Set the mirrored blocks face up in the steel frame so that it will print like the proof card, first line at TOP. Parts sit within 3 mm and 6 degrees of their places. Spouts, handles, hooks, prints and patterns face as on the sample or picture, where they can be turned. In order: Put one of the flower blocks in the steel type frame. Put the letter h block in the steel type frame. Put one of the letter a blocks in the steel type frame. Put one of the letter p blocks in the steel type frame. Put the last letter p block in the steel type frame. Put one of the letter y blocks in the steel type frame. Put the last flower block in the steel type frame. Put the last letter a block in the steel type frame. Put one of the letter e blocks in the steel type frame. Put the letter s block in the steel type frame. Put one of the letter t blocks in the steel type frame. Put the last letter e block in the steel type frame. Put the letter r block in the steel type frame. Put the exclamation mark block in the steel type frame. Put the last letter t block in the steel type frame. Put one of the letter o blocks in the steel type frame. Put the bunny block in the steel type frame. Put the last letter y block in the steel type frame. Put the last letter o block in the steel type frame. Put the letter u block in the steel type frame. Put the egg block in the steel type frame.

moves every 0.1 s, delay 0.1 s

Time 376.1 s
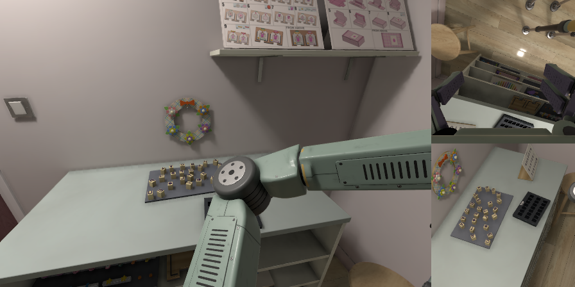C524 R587578290500600500415500448120e513555325

hold
B503501498
B511504493
B521507486
B532511479
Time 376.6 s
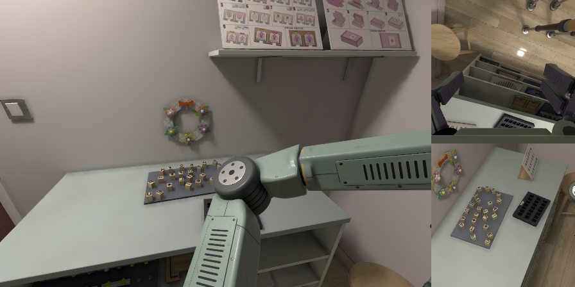C524 R587578290500600500415500448120e513555324

B541514474
B549516469
B554517465
B559518462
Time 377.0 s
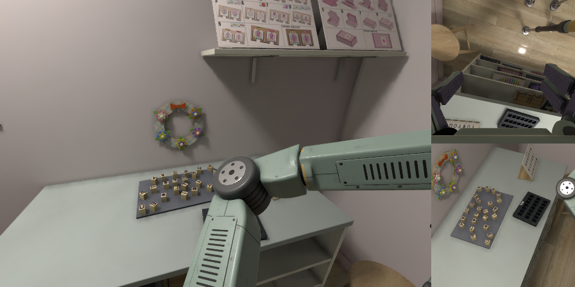C524 R587578290500600500415500448120e514555323

B562519461
B563519459
B561519460
B557518463
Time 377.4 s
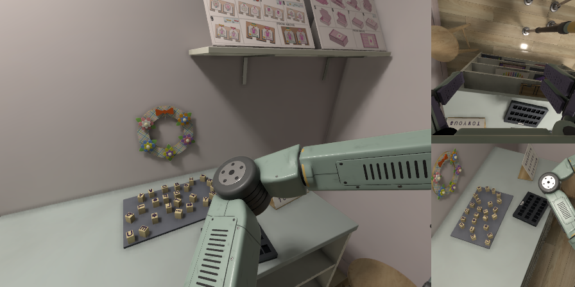C524 R587578290500600500415500448120e514555322

B552517466
B544514471
B536511477
B528509482
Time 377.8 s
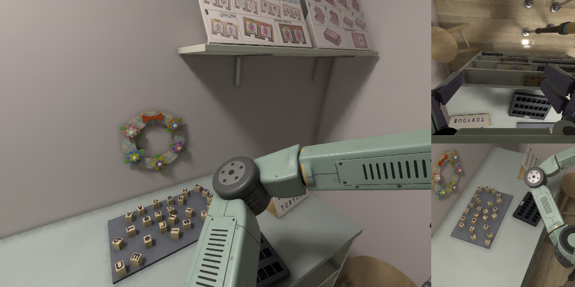C525 R587578290500600500415500448120e513555324

B517506489
B507503495
hold
hold
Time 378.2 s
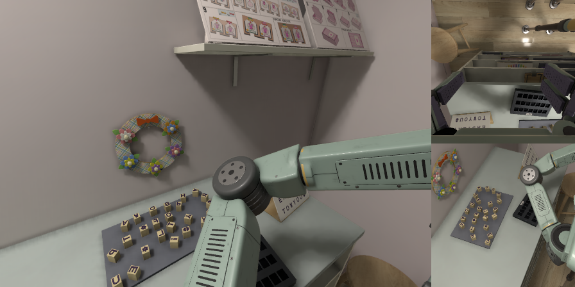C524 R587578290500600500415500448120e513555325

hold
hold
hold
R491499504e486493501
R480497510e470485501
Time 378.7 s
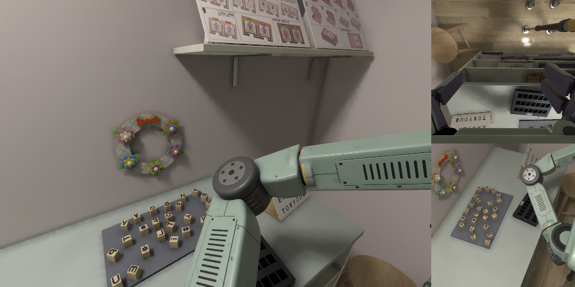C524 R587578290500600500415500448120e513555325

R466496516e453481501
R455495521e444487501
R447493525500499500500e436489497
R444493527e437497495
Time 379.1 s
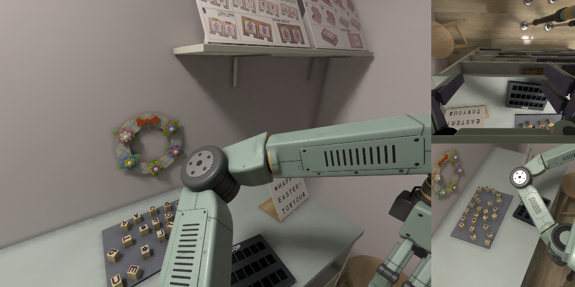C524 R573576296500600500415501448120e494549325

R445493526e438497490
R444493527e437496484
R443492527500499501500e439495478
R442492527e441494472
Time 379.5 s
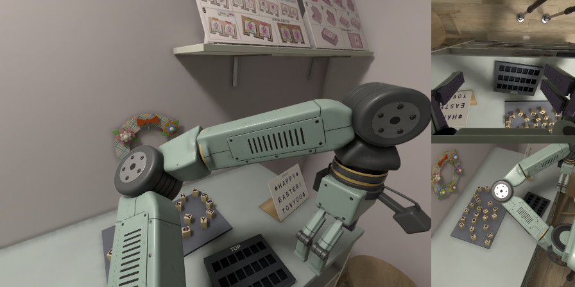C524 R549573308501600500415501447120e466547321

R444493527e448496470
R444493527500499501500e452496467
R443493527e457496465
R444493527e463497466
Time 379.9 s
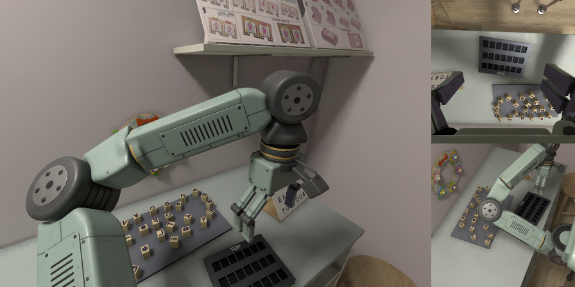C524 R523570320501600500416501446120e441546307

R443493528e468494463
R444493527500499501500e474498469
R444492527e479496470
R443493528e483496474
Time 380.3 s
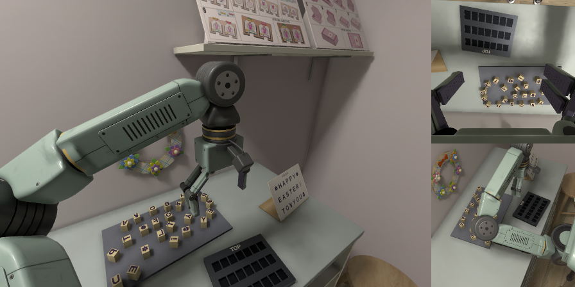C524 R498567332501600500416500445120e427545293

R447493526e488499481
R452494523500499501500e493494482
R463496518e496493486
R475497513e498497494
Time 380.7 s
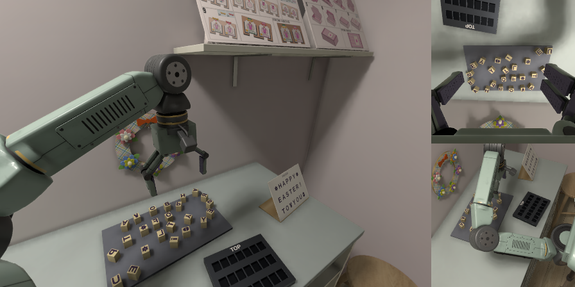C524 R475564343501600499417500445120e421543283

R489498507
hold
R500500501
hold
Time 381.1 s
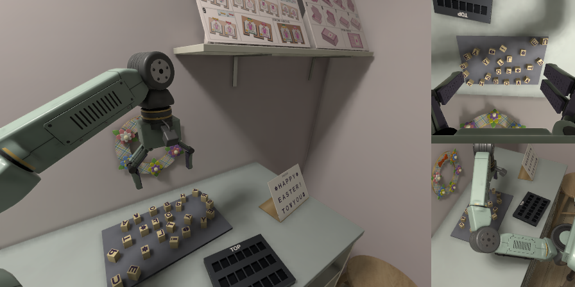C524 R468563346500600499417500445120e420543281

R500500500501499500460
R498499499501494500460
R495498497500487500460
R490500495500477500460
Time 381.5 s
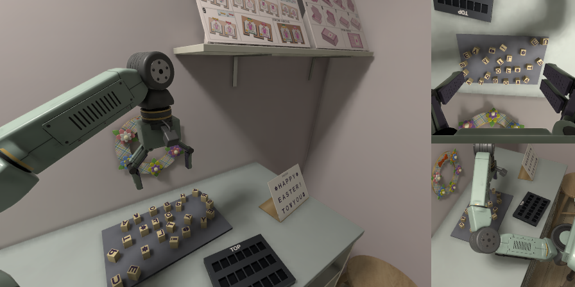C524 R468563346500600500418500443119e420542280

R485503494500469500460
R483508493500465500460
R483513493500461500460
R483519493500460500460
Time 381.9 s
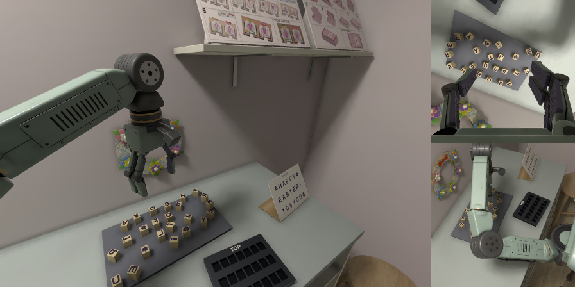C524 R463564344500600500445500416088e418539273

R482525493500461500460
R482534493500461500466e487512481
R484541493500464500500e486518484
R486550494500469500500
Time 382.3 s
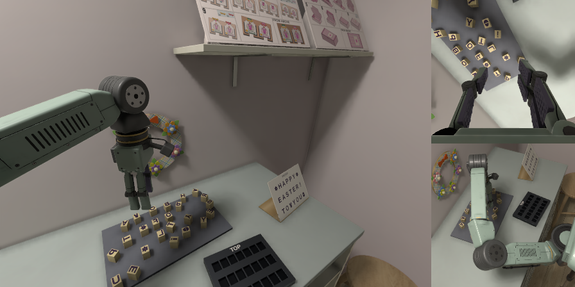C524 R455574341499600500503500400052e414540263

R489555495500475500500
R493554497500484500500
R496550498500491500500
R498538499501495500500
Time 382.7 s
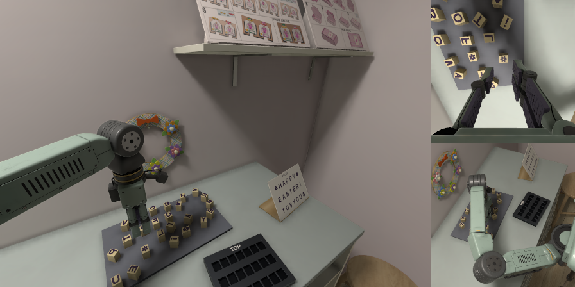C524 R449596338499600500545500411031e409547258

R499524500
R500511500
hold
hold
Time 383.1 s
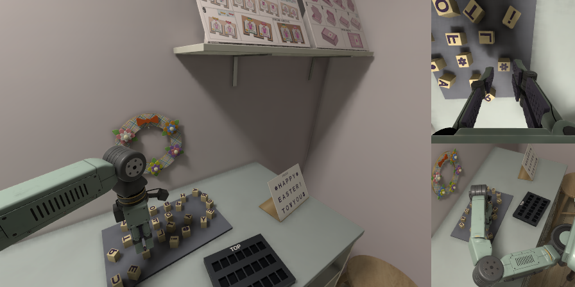C524 R449611338499600500550501414031e407552258

hold
hold
R500509499
R500518499
R500519499499500499500
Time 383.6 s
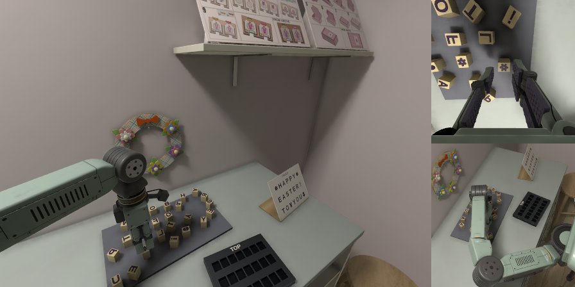C524 R449612338499600501550501414031e407553258

R500516500
R500509500
R501504500500501500469
hold
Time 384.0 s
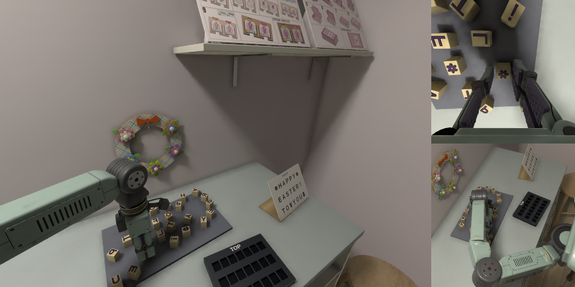C524 R449619338500600499550499414031e406556258

R500500500
hold
hold
hold
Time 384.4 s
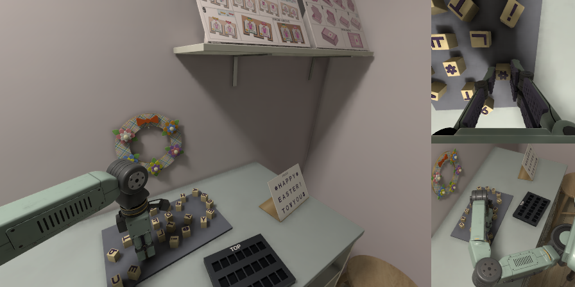C524 R449619338500600500549500413024e406556258

R500499500
R500491500
R502482500
R512474500
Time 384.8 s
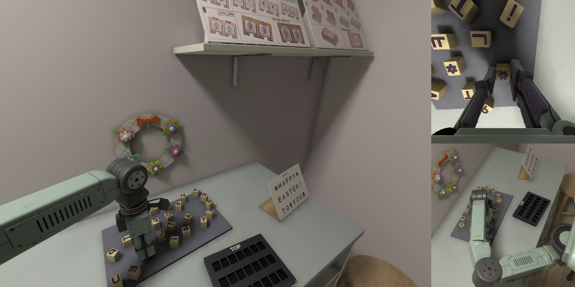C524 R449618338500600500549500413023e406555258

R525471502e505493514
R541477504500501500500e506499526
R552486504500502500500e511496534
R558492504500502500500e516491537
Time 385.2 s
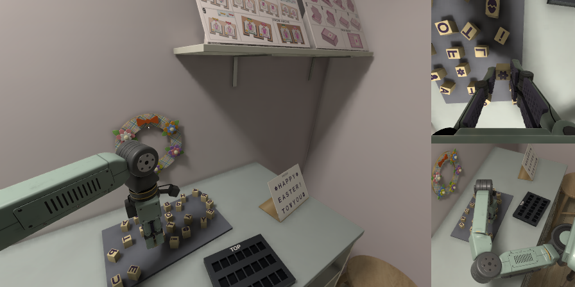C524 R459607339500600500549500413023e409553264

R559494504500502500500e517502543
R558496504500502499500e519505544
R558498505500502499500e525497542
R559499504500502500500e529493541
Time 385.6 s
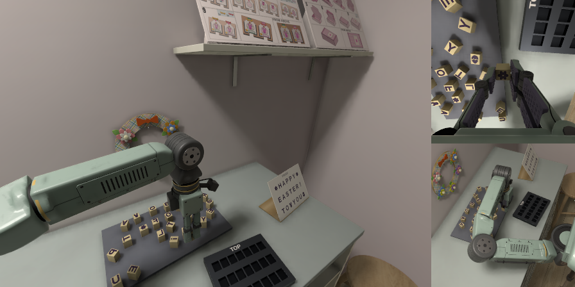C524 R485604340500600500546500411023e416551282

R558500504500502500500e531506545
R559502505500502499500e533509544
R557504504500502499500e537502538
R554505503
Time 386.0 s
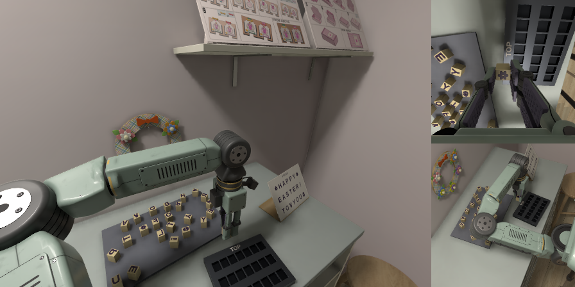C524 R511604342499600499544500410023e431552302

R548507503501501499500
R534509503501502499500
R520509502
R508506501
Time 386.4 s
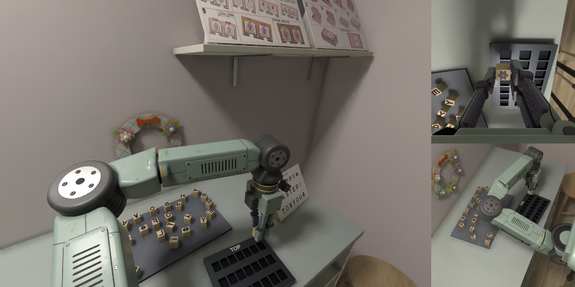C524 R532607343500600500541500409023e446551314

R502502501
hold
hold
R500506500
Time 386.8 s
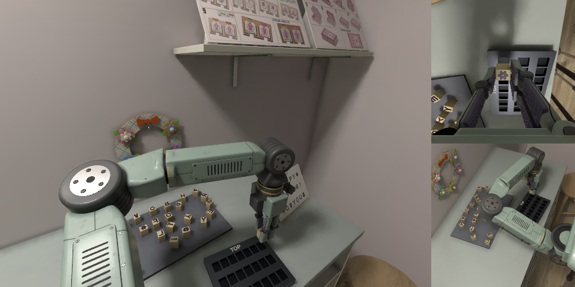C524 R534609344500600500541500409023e448552315

R501512499
R501513499
R500510500
R500510500
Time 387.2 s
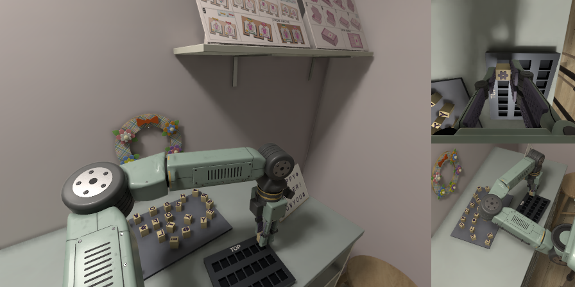C524 R534613344500600500541500409023e448553316

R500511500
R500510500
R500509500
R500508500
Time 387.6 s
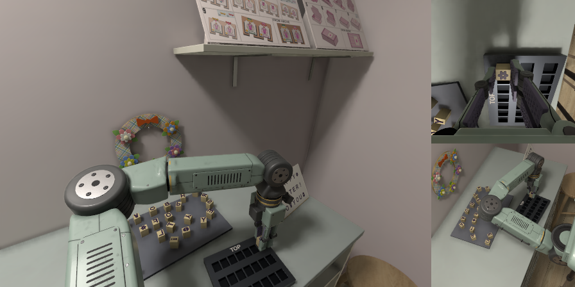C524 R534617344500600500541500409023e448555316

R500507500
hold
hold
R500500500500500500510
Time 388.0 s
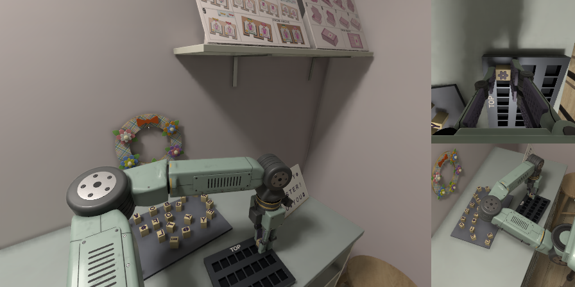C524 R534620344500600500541500409023e448556317

R500500500500500500507
hold
hold
R500499500
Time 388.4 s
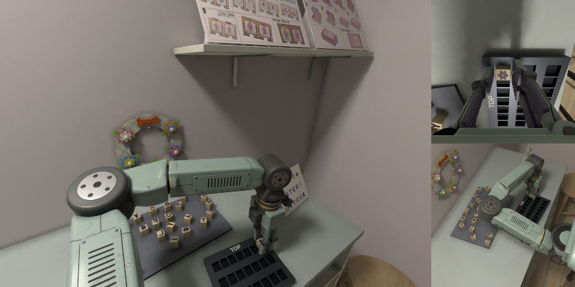C524 R534620344500600500541500409031e448556317

R500491500
R498483502500498500500
R489481509500486500500
R479483515500474500500e490492490
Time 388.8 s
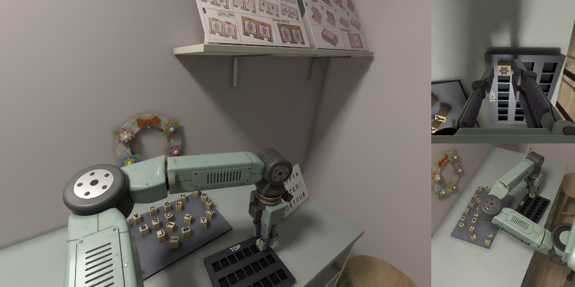C524 R533615344500600500544500410031e448555316

R472486520500466500500e485504492
R471491522499463500500e486505493
R470494524500461500500e488496490
R469495523500461501500e490492489
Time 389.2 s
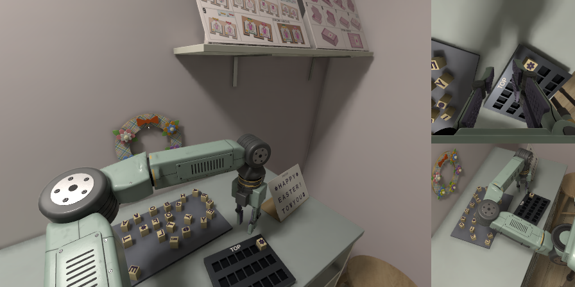C524 R523610352501600500579499439031e442554312

R469496523500461501500e491493490
R469498523500461500500e491505495
R470498523500461500500e490509496
R470499523500462500500
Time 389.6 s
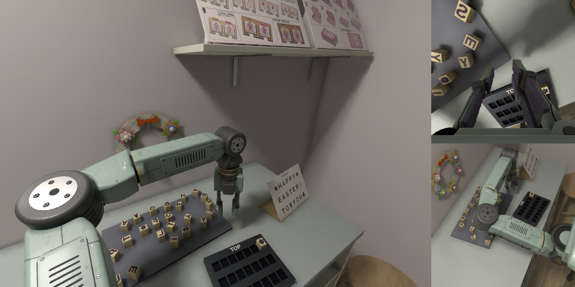C524 R508608364501600499600499502031e437553308

R470499523501462501500
R470499523501461501500
R469501523500461501500
R469502523500461500500
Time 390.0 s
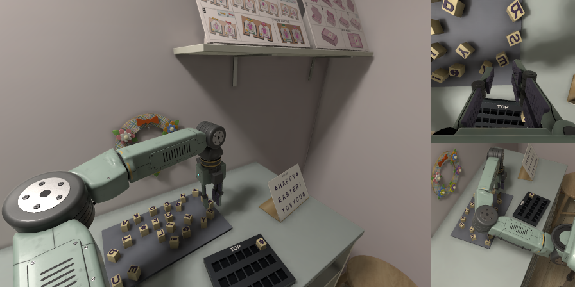C524 R494607374500600500581500558031e435552306

R470501523501462500500
R470501522500462501500
R470503522500462501500
R470505523501462500500
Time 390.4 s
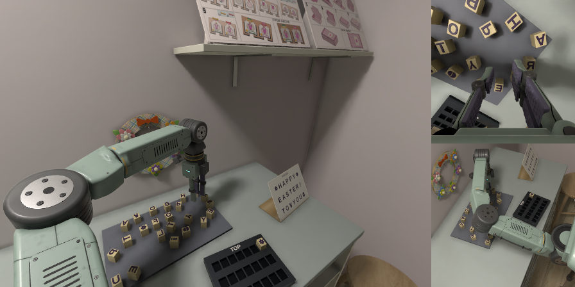C524 R480608384500600499534501594031e435551306

R473506521501464500500
R475508519500467501500
R481509515500476501500
R489509509501486500500
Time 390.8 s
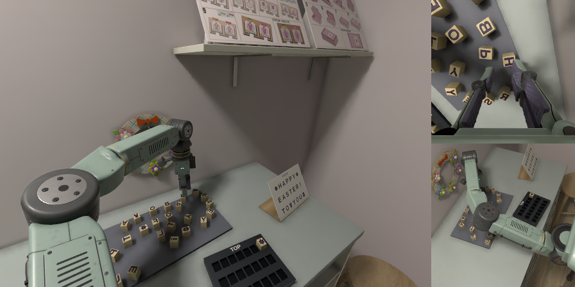C524 R469611393500600499483501599031e438552308

R494506504501493500500
hold
hold
hold
R500500500500500500500
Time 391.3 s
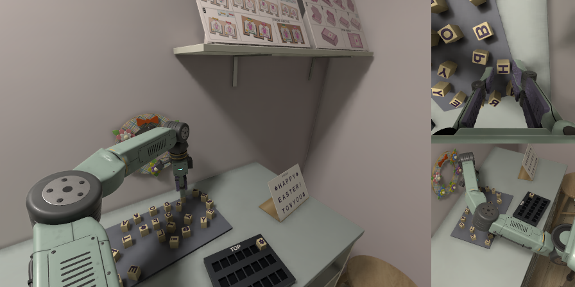C524 R466613395500600500474500597031e438554309

R500501500
R500506500500499500500
R500512500500498500500
R500514500
R501512500
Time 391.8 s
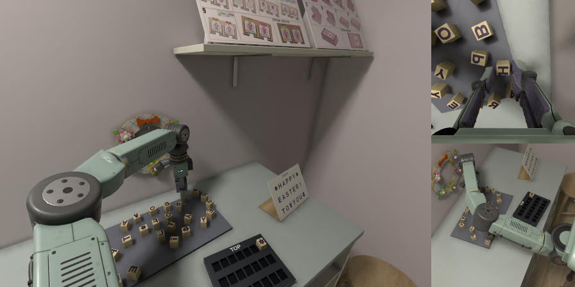C524 R466616395500600500473500596031e437555309

R501507500
R500503500500500500469
hold
hold
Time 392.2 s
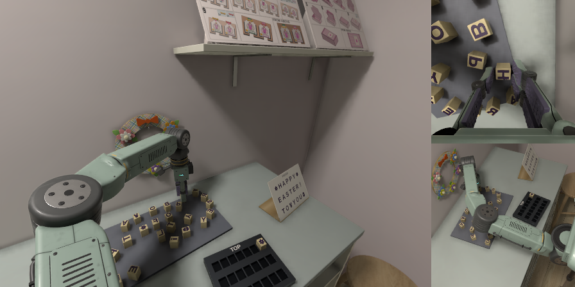C524 R467619395500600500472500596029e437556309

hold
hold
hold
R500498501
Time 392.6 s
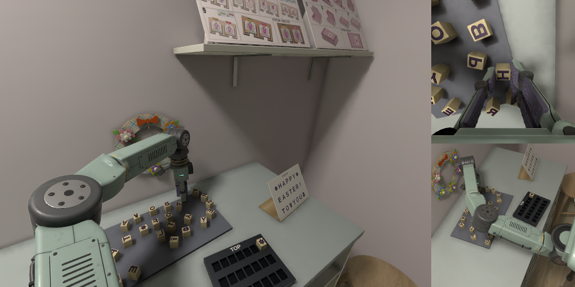C524 R467619395500600500472500596024e437556309

R500491501
R502482499500502500500
R508474493500510501500
R514472486500520501500
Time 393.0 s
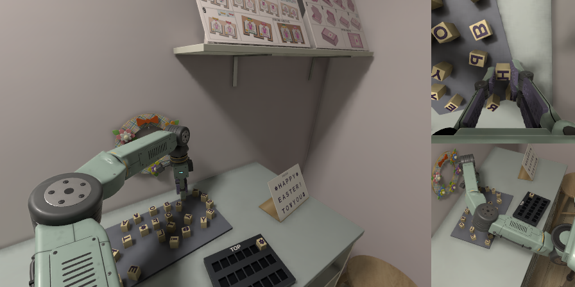C524 R467615395500600500473500596023e438554309

R521479481501530500500
R527488477500537500500e491499491
R529493475500540501500e490511497
R529495475500540501500e491511498
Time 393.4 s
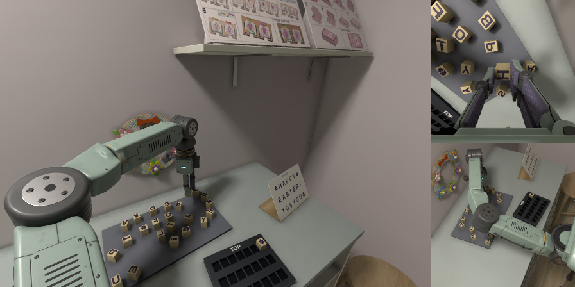C524 R474607388499600502508498600023e435550305

R527496475500539501500
R528497475500539501500
R529499475499540501500
R529499475499540501500
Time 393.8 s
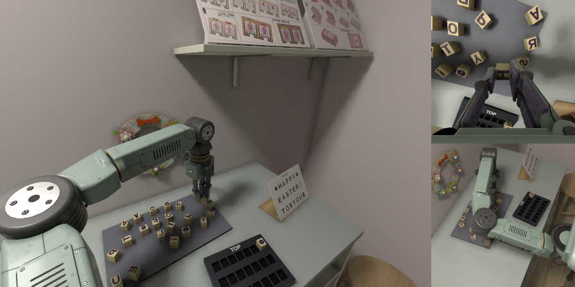C524 R487604377498600503564499577023e433553304

R529499475500540501500
R530500475500540501500
R529501475500540502500
R529501475499541502500
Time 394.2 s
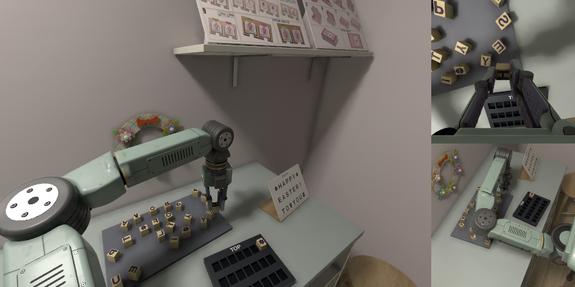C524 R499604366498600504597501526023e433554305

R528502475499540502500
R529503475499539502500
R529504475500539502500e511501509
R528505475500539502500
